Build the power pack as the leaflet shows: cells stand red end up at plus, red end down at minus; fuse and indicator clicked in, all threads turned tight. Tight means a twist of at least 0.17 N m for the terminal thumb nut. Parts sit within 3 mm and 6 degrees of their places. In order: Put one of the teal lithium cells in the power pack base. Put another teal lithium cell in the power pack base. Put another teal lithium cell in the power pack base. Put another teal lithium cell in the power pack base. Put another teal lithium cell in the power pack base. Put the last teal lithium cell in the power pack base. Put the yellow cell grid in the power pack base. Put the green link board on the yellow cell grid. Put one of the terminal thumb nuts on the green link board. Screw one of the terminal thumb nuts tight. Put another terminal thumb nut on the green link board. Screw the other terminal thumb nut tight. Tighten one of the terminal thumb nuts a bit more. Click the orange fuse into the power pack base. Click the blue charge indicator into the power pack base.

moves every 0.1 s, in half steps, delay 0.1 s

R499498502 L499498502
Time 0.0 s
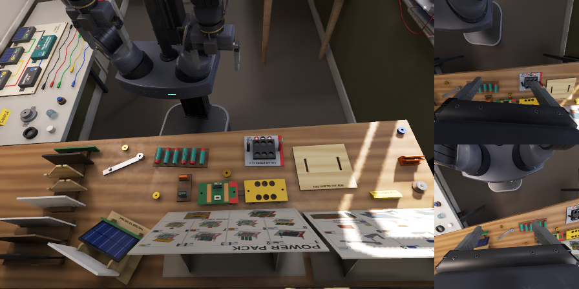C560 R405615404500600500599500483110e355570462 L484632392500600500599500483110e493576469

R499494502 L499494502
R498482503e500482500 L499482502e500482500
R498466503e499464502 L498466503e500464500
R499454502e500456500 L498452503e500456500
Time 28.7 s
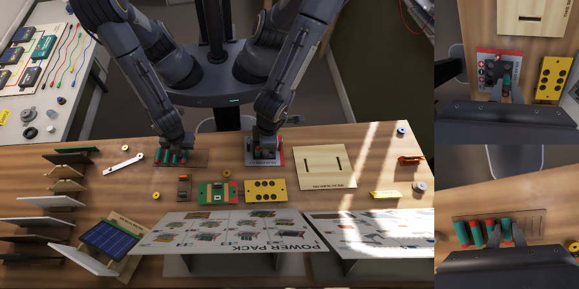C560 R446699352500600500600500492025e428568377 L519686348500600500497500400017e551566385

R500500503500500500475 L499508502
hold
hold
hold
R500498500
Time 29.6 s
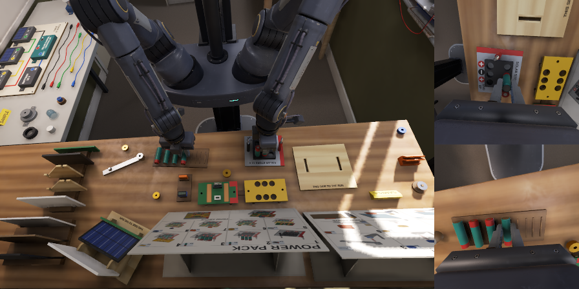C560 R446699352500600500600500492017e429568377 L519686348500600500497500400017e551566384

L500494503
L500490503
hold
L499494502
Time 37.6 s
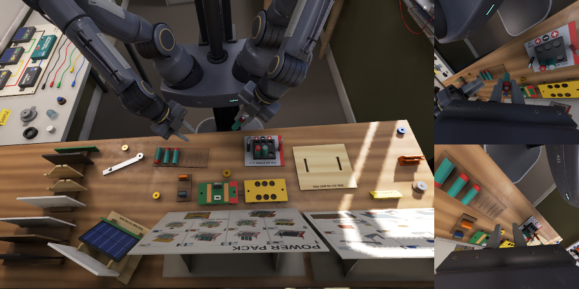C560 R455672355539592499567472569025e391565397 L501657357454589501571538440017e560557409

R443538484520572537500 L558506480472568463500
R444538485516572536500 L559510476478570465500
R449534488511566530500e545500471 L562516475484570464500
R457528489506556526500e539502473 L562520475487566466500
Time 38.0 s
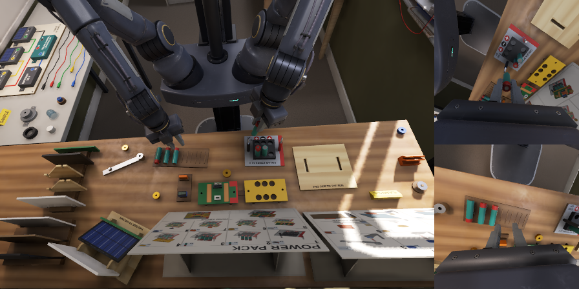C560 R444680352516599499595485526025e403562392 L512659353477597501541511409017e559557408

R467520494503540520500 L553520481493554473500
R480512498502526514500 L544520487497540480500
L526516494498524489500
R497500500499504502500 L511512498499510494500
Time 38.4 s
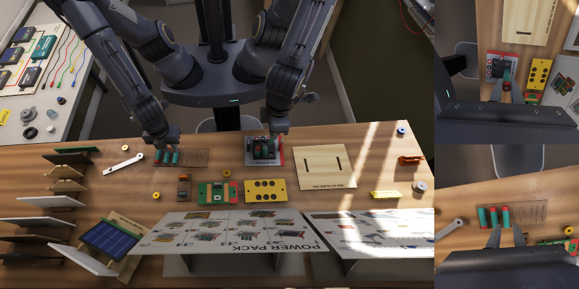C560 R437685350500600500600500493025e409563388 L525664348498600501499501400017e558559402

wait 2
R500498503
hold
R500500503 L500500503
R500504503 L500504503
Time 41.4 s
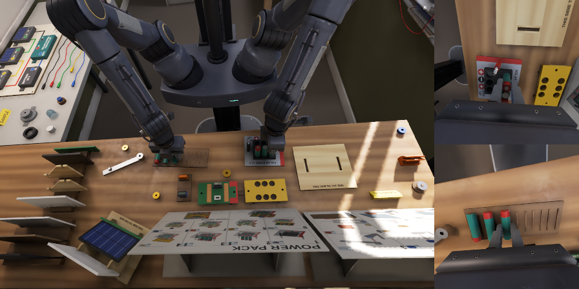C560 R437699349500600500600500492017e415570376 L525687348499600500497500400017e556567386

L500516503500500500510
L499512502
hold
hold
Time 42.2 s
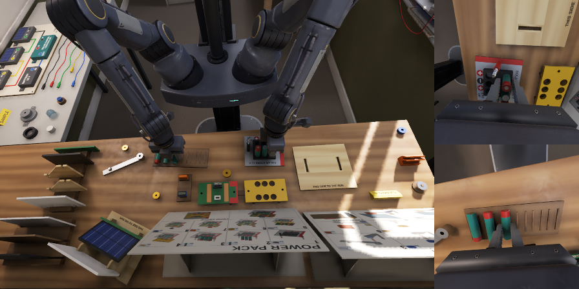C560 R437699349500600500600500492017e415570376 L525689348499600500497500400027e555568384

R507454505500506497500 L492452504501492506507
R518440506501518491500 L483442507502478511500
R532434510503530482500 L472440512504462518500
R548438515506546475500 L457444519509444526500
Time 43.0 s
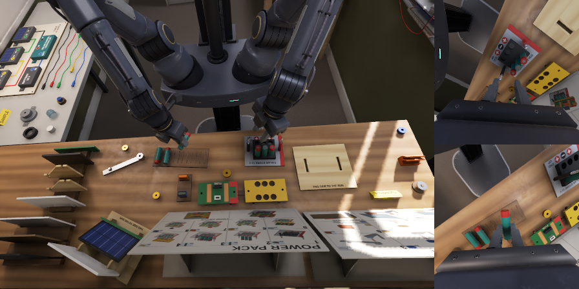C560 R451678354525597501582479446017e406561393 L512668353471596501550516415034e560560401

R581466528530566462500 L438456525537428538500
R581464524532564462500 L438456525541430539500
R572466519536558464500 L440458521542438537500
R558470515536552467500 L446468520538448532500
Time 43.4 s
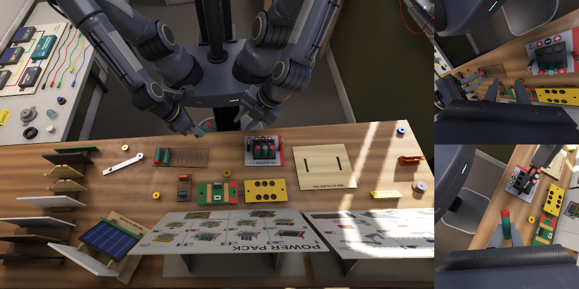C560 R469670359552586501538478410017e403561396 L498659357445583501576551461034e562558407

R543476509533542472500 L458478514530464524500
R525484503522530479500 L471490509518480513500
R510490503515518486500e479514492 L484498506508490506500
Re485510494
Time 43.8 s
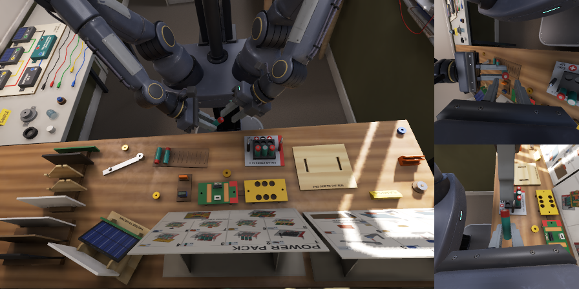C560 R479665361569573500504496400017e399563394 L489654360430572500572570498034e562558408

L498500503
R500500503500500500500
hold
hold
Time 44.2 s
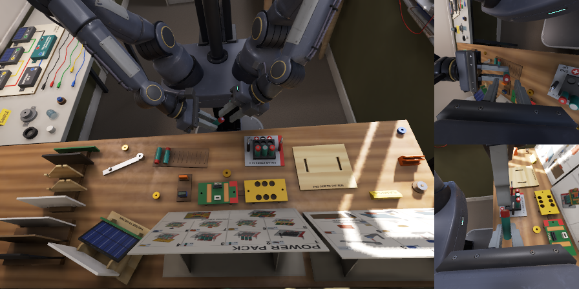C560 R479664361571571500500500400017e397564393 L488654361430571500571570500034e562559407

L493504503500500500500
L485512504
L478520504
L474522501500500497500
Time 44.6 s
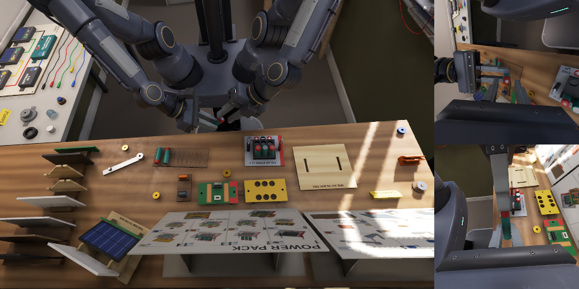C560 R479664361571571500500500400017e397564393 L486656361430571500571570500034e562559405

L477520501
L484514501500500500466
L493506503
L499502502
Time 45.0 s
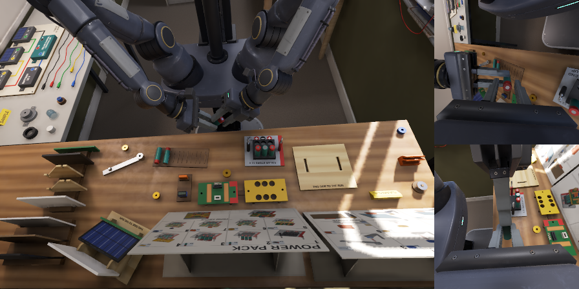C560 R479665361571571500500500400017e397564393 L481660361430572500572570500034e561561399

hold
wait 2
R500498503500500500511
hold
hold
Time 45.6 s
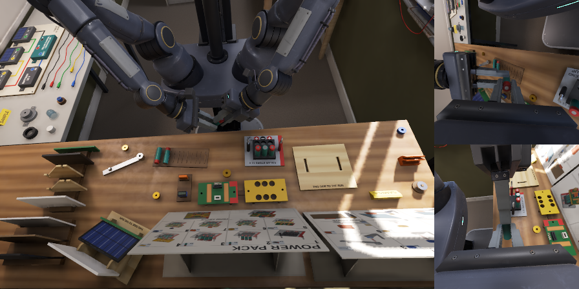C560 R479664361571571500500500400017e397564393 L481660361430572500572570500017e561562398

hold
hold
R494494501
R487488501 L500498503
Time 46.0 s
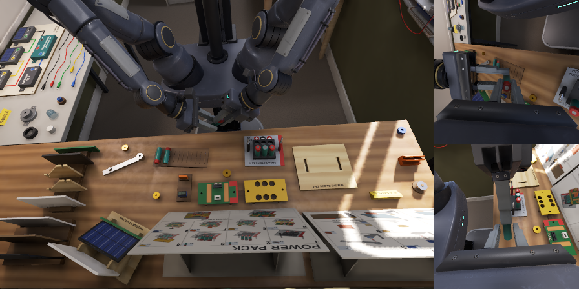C560 R479664361571571500500500400028e397564393 L481660361430572500572570500017e561562398

R473484500495494504500 L505494503
R458486500489486509497 L512488504498502499500
R445500498477474518500 L522486501492508494500
R433516494469462527500 L530488499484516488500
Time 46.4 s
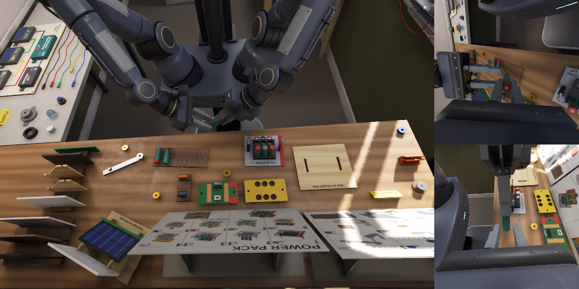C560 R473662360569573501505496400028e397561399 L482659361430572500572570500017e561561400

R424532493464448533500 L538494502474532481500
R420544492460436538500 L542500503467544474500
R421548490462430539500 L541504505463554469500
R418548488467428543500 L541504505463562466500
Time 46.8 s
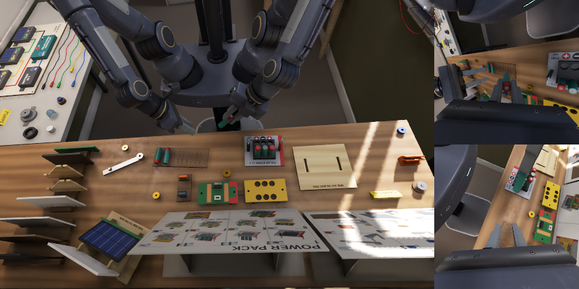C560 R457668359549587502545476414025e398560402 L490658361441580500577557471017e560558407

R417548490473424542500 L540504502464566464500
R418546491478424541500 L540504502470568464500
R427542492486430537500 L542506500474570464500
R439534493491442533500 L541508497478570465500
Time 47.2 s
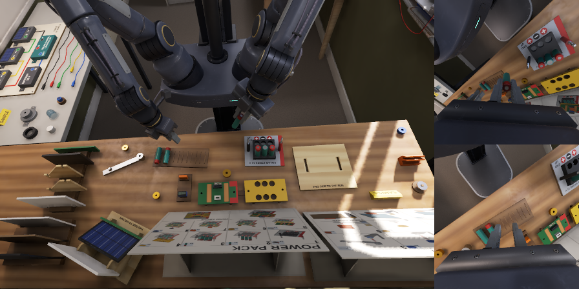C560 R439679356519598501589483458025e401561397 L499659361465593501561524424017e558556409

R455524495495458524500 L544512497484570467500
R472512497497472515500 L547514496489566467500
R488504499 L538516498491552474500
L530516499496540482500
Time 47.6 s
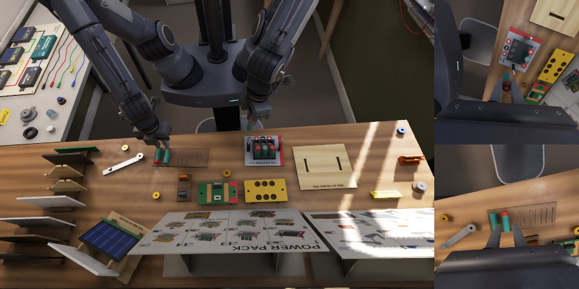C560 R429684354501600500600499491025e403562393 L509662360490599501517503401017e556556407

R500500503499500502500 L519514501498524489500
L509510501499508494500
R500498503500500500500 L503506502
L500500503500500500500
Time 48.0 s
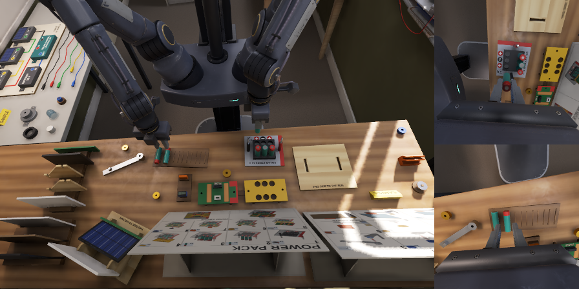C560 R428685354500600500600500493025e404562392 L514665359500600500497500400017e555557404

L500498503
hold
R502500501 L500500503
R502504501 L500506503
R499510502 L499514502
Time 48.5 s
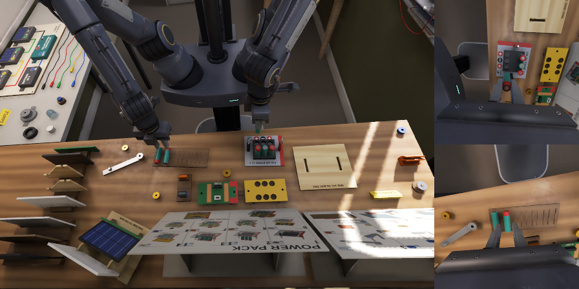C560 R428685354500600500600500492025e404562392 L514665360500600500497500400017e555557404

R499520502 L499526502
R502530501 L499538502
R502534501 L499550502
R499536502e502522467 L499554502
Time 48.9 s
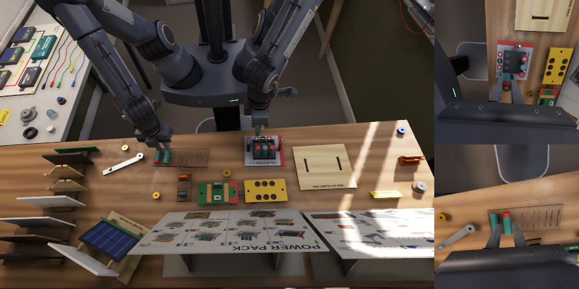C560 R429689354500600500600500493025e405564388 L513671360500600500497500400017e554559399

R499532502 L500548503
R502528501 L500542503
R502522501 L500532503
R500516503 L500520503
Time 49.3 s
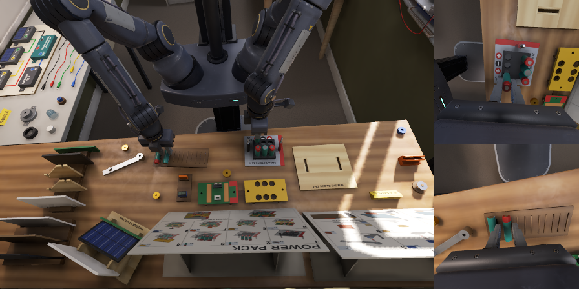C560 R429697354500600500600500493025e406568382 L513683360500600500497500400017e551562390

R500510503 L499512502
R500506503 L499510502
L502506501
hold
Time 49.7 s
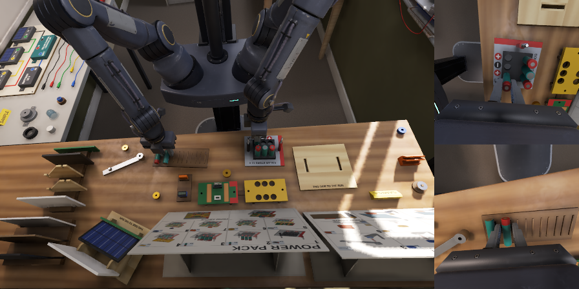C560 R429699354500600500600500493025e407570379 L513686360500600500497500400017e550564387

L500500503
hold
R500498500500500500475
hold
hold
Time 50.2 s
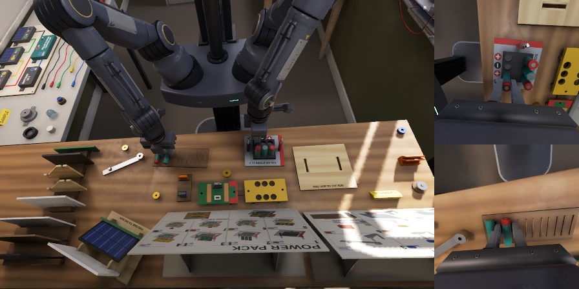C560 R429699354500600500600500493025e407570379 L513687360500600500497500400017e550564386

hold
hold
hold
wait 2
L499508502
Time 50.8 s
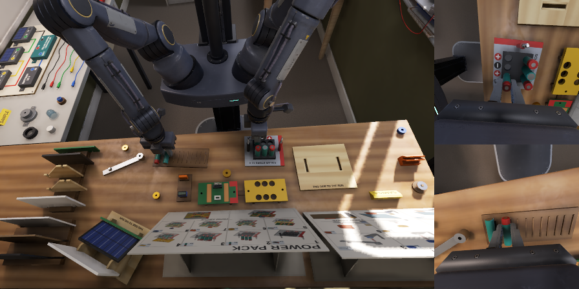C560 R429699354500600500600500493017e407570379 L513687360500600500497500400017e550564386

L499514502500500500510
L500510503
hold
L500500503
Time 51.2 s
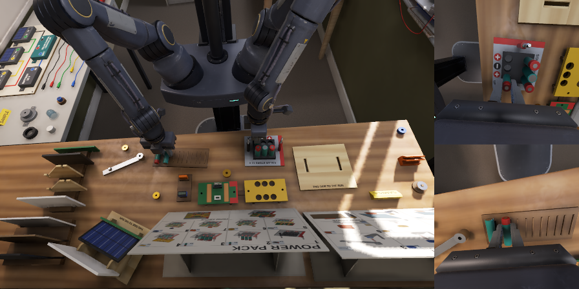C560 R429699354500600500600500493017e407570379 L513689360500600500497500400017e549565385

L500498500
R500494503 L500494500
R500484503 L499486502
R505468503500496497500 L500472503
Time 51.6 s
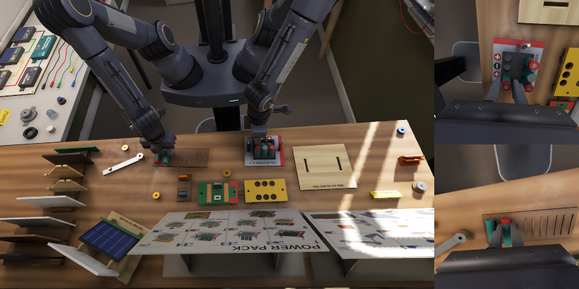C560 R429699354500600500600500493017e407570379 L513688360500600500497500400027e549565385

R512454504499492494500 L499458504500496503507
R531438508499480492500 L493448503501486508500
R553430511497464483500 L486444502502474514500
R576430515493446475500 L476448503505456521500
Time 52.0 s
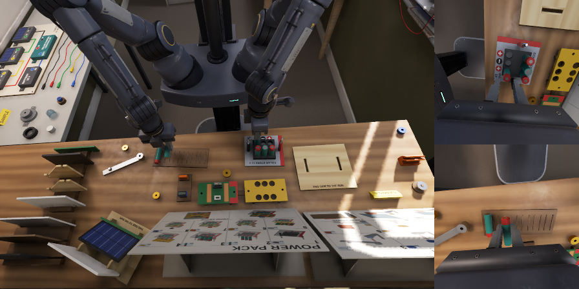C560 R434687355506600499600494505017e403565388 L512679360495600500504501400027e553561392

R588436514490434469500 L469456502507444527500
R591442513486428465500 L466460503512436531500
R590446512480426463500 L463462503517432532500
R581454511472428463500 L463462503520432534500
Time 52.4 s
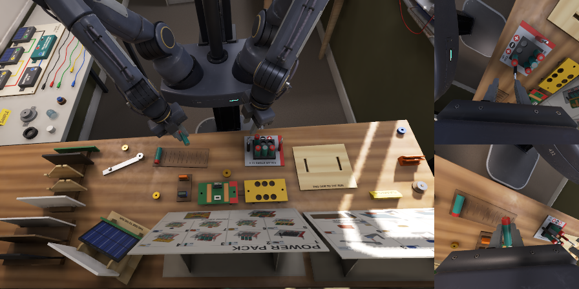C560 R450675357526597499585478547017e396563397 L506670360477597501540510409034e557559402

R575460509468428462500 L463462503526434536500
R567470509465432463500 L463462503532436535500
R563478508461436462500e437562472 L463462503534438534500
R557484509460444467500e438570466 L462462505537442534500
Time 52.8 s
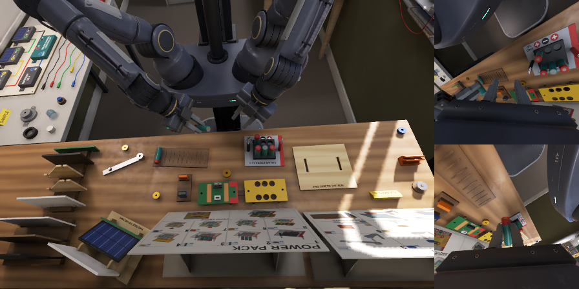C560 R468666360555584499535478591017e386569396 L497661360450587501575544450034e561558407

R550490506464454472500e452568464 L463464503537448531500
R538494505472466480500 L469472502533458526500
R524498505482480487500 L473482503527468521500
R512500504490492493500 L480492503515482513500
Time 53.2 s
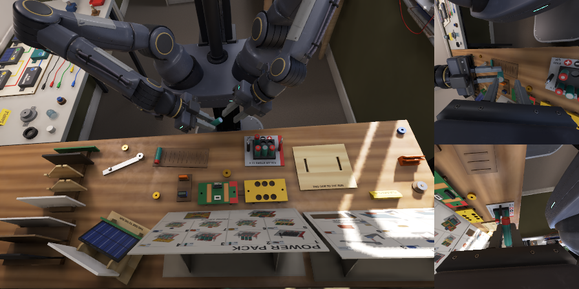C560 R478664360569572500502498600017e376582389 L490654361432574500573567492034e562558409

L489500502507492505500
R500498503500500500500
hold
L499498504
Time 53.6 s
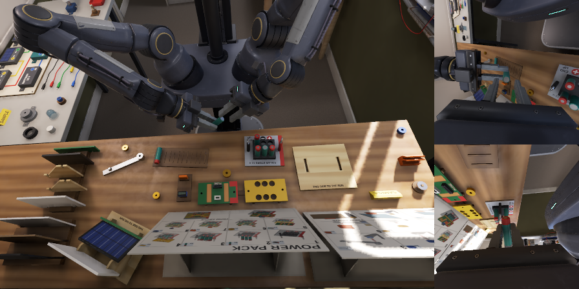C560 R479664361571571500500500600017e375584388 L488654361430571500571570500034e563559407

hold
hold
hold
L494506501500500503500
L486514502
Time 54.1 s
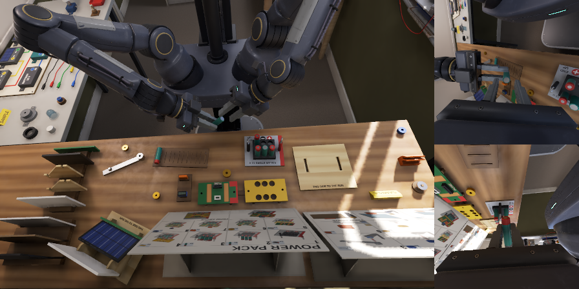C560 R479664361571571500500500600017e375584388 L488654361430571500571570500034e563559408

L479520502499500502500
L474524501499500502500
L479520502
L486514502500500500466
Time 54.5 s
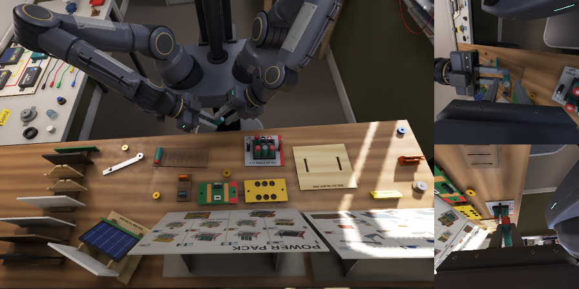C560 R479664361571571500500500600017e375584388 L483658361428570500570572500034e563562401

L493506503
hold
hold
hold
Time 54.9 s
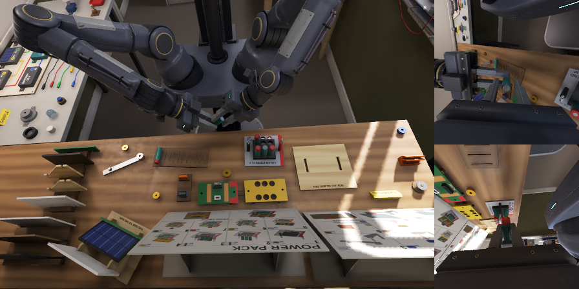C560 R479664361571571500500500600017e375584388 L481660361428570500570572500027e563563398

hold
R500500503500500500511
hold
hold
hold
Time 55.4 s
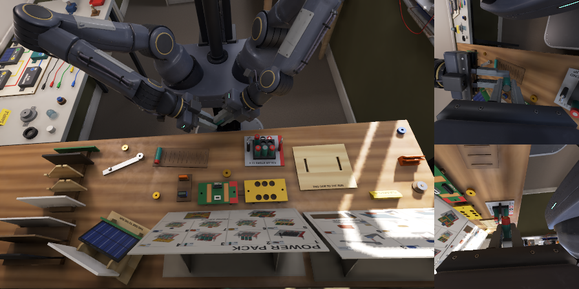C560 R479664361570571500500500600017e375584388 L481660361428570500570572500017e563563398

hold
hold
R499498502
R494492501
R489488502
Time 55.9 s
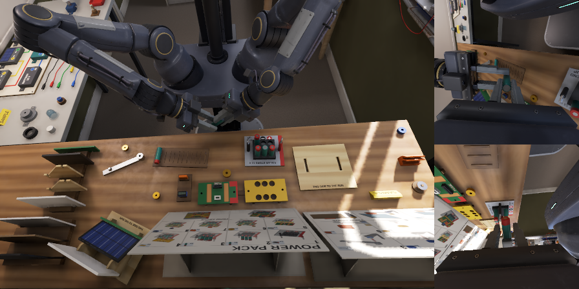C560 R479664361571571500500500600028e375584388 L481660361428570500570572500017e563563398

R476484503503504502500 L505494503
R463484500508508506497 L513490502498502499500
R448494497518520513500 L525486503492508494500
R436508496528534520500 L533484502484516488500
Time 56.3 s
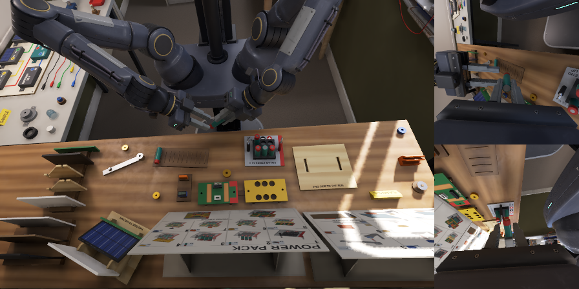C560 R472661360568573500505496600028e373582394 L483659361429570500570571498017e563562400

R427524495536546528500 L540486502474530481500
R423536494540556533500 L545492503467544474500
R421540493537562534500 L546498498462554468500
R419540494533564533500 L544502497461560465500
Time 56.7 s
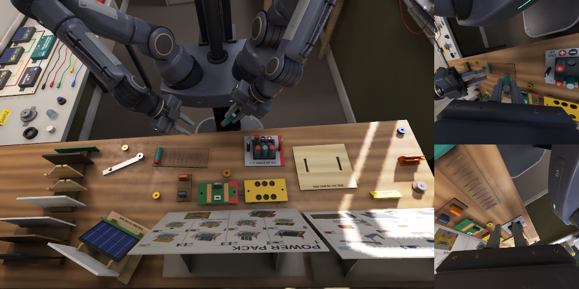C560 R456667359551586499545475586025e379571402 L492657361442581501576555465017e561558408

R417540492529566535500 L544506497464564464500
R417538492526568536500 L547510496467566464500
R417538492522572535500 L551512497472570463500
R419538494517572534500 L554514500480570463500
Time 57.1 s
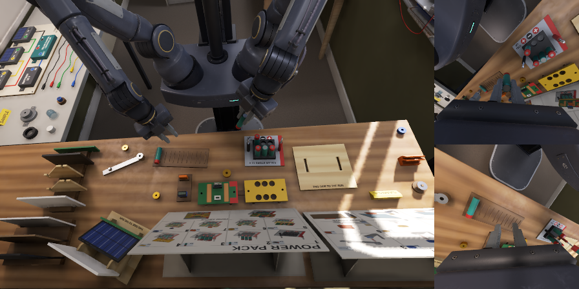C560 R437676357526597499586477545025e388565402 L503659360466594501556520420017e559557411

R430534494510564531500 L559516500486568465500
R439528496506556529500e520500475 L560516501487566466500
R457518499503540520500 L552518503493554473500
R473512500502524511500 L539518503497540480500
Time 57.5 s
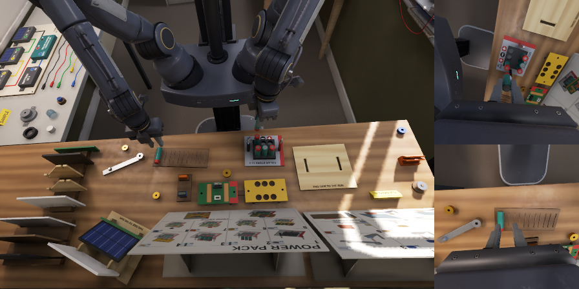C560 R423683355504600500600496501025e394564398 L515662359492600500512501401017e558557409

R487506501501512506500 L523514502498522489500
L512510501499510494500
R499498502499500502500
L500500503
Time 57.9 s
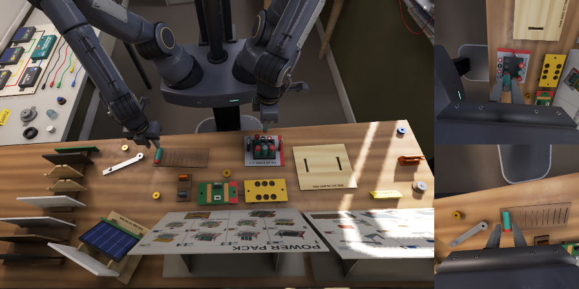C560 R420685355500600500600500492025e395564396 L520665359500600500496500400017e558557407

hold
hold
R500504503 L500506503
R502510501 L500514503
R502520501 L499528502
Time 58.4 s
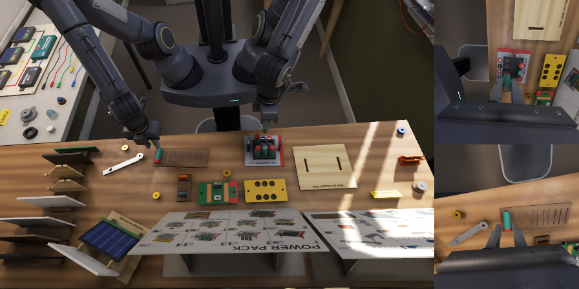C560 R420685355500600500600500493025e395564396 L520665359500600500496500400017e558557406

R500528500 L499540502499500502500
R500534500 L498550503
R502536501 L500554503
R502534501 L500550503
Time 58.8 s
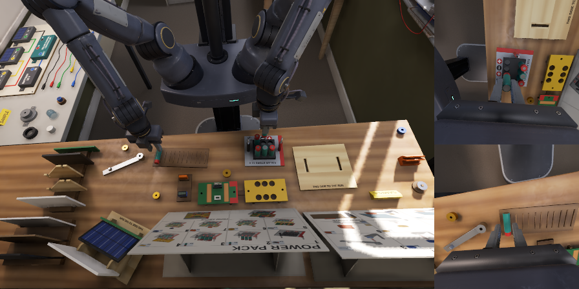C560 R420691355500600500600500493025e395567390 L519675360499600500496500400017e557560399

R499528502 L500542503
R499522502 L500532503
R502516501 L499520502
R502510501 L499514502
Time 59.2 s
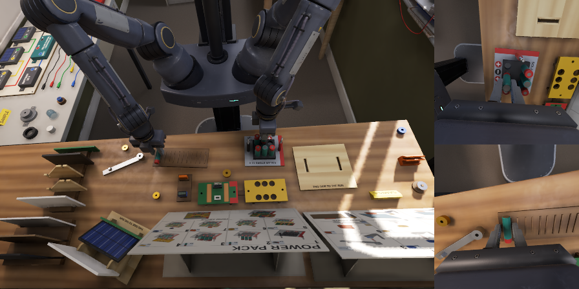C560 R420698355500600500600500493025e397570384 L520684360499600500496500400017e556563391

R500506503 L500510503
L502506501
hold
L499500502
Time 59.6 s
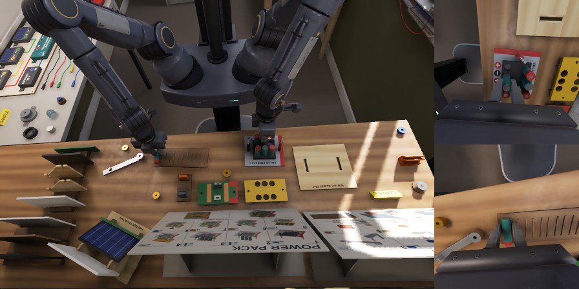C560 R420700355500600500600500493025e397571383 L519687360499600500496500400017e555564389

hold
R500498500500500500475
hold
hold
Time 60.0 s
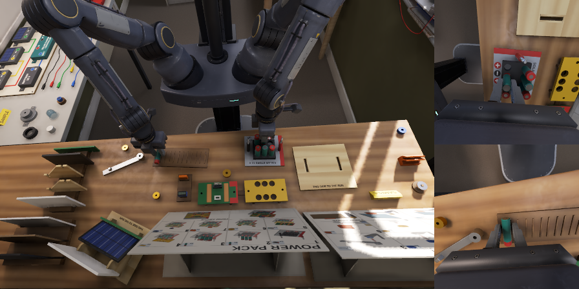C560 R420699355500600500600500493025e397571383 L519687360499600500496500400017e555565388

hold
hold
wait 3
L500506503
L500514503500500500510
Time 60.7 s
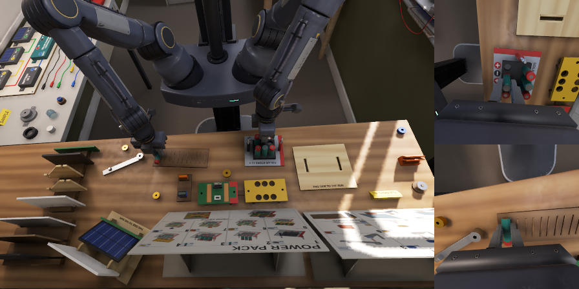C560 R420699354500600500600500493017e397571383 L519687360499600500496500400017e555565388

L500512503
hold
hold
R500498503
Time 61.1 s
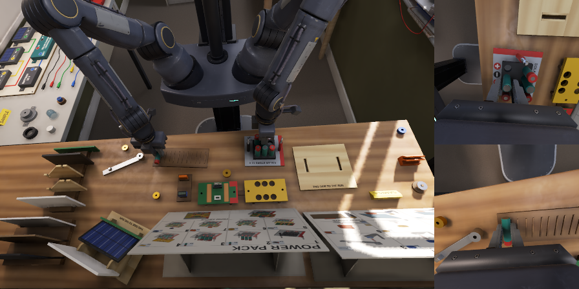C560 R420699354500600500600500493017e397571383 L519689360499600500496500400027e554565386

R500494503 L502492501
R500484503 L500484500
R503468502501498498500 L499468502499496502500
R510452503501492496500 L495452504499492504507
